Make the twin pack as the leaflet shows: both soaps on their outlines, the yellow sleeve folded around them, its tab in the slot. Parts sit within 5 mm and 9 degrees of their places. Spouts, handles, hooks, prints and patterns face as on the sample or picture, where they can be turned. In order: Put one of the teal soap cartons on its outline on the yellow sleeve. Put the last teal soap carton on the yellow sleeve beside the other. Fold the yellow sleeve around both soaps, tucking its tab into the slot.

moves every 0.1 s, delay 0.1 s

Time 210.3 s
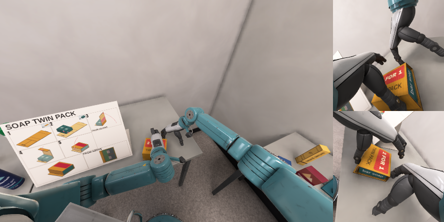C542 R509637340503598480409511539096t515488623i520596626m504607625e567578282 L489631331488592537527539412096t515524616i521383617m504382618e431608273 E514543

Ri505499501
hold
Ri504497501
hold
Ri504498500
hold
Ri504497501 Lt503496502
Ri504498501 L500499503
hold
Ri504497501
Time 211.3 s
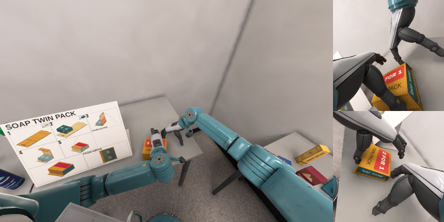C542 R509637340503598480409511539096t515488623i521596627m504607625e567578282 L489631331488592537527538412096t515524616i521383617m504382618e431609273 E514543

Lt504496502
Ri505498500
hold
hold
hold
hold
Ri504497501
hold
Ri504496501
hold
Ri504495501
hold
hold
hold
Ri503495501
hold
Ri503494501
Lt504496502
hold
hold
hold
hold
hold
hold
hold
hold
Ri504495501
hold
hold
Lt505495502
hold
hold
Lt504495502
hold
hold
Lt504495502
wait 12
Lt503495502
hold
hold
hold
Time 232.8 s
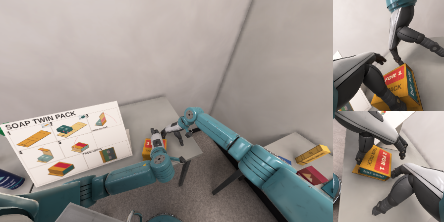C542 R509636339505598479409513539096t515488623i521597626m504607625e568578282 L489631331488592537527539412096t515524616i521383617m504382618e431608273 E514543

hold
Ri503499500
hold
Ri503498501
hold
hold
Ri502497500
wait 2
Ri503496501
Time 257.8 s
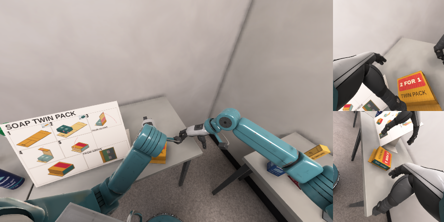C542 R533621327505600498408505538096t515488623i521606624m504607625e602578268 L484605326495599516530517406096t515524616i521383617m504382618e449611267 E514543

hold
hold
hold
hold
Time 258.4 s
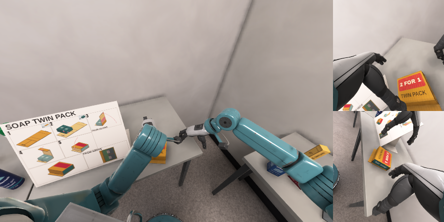C542 R533621327505600498408505538096t515488623i521606624m504607625e602578268 L484605326495599516530517406096t515524616i521383617m504382618e449611267 E514543

hold
hold
hold
hold
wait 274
done
